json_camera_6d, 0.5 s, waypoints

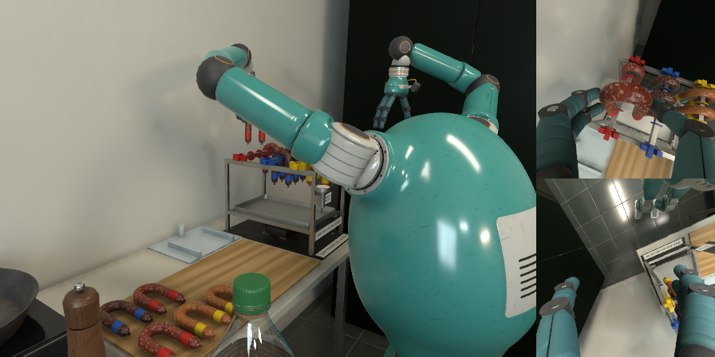R 415 -184 1235, -2 97 23, -83 12 -54, 126, tips 0 -75 146, 12 74 147, -12 74 147. L -45 -210 1269, 18 63 76, 96 6 -27, 65, tips 0 43 145, 12 -41 147, -12 -38 146. Base. Camera 504, 1 -97 -23
{"right": {"position": [0.415, -0.184, 1.235], "rotation": [0.552, 0.203, -0.809, -0.834, 0.115, -0.540], "gripper": 0.126, "thumb": [0.000, -0.075, 0.146], "index": [0.012, 0.074, 0.147], "middle": [-0.012, 0.074, 0.147]}, "left": {"position": [-0.045, -0.210, 1.269], "rotation": [0.218, -0.776, 0.591, 0.960, 0.061, -0.274], "gripper": 0.065, "thumb": [0.000, 0.043, 0.145], "index": [0.012, -0.041, 0.147], "middle": [-0.012, -0.038, 0.146]}, "base": [0.000, 0.000, 0.000]}

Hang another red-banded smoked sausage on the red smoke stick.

{"right": {"position": [0.416, -0.183, 1.235], "rotation": [0.552, 0.202, -0.809, -0.834, 0.115, -0.540], "gripper": 0.126, "thumb": [0.000, -0.075, 0.146], "index": [0.012, 0.074, 0.147], "middle": [-0.012, 0.074, 0.147]}, "left": {"position": [-0.017, -0.201, 1.336], "rotation": [0.379, -0.838, 0.393, 0.869, 0.176, -0.462], "gripper": 0.050, "thumb": [0.000, 0.025, 0.143], "index": [0.012, -0.026, 0.145], "middle": [-0.012, -0.025, 0.144]}, "base": [0.000, 0.000, 0.000]}
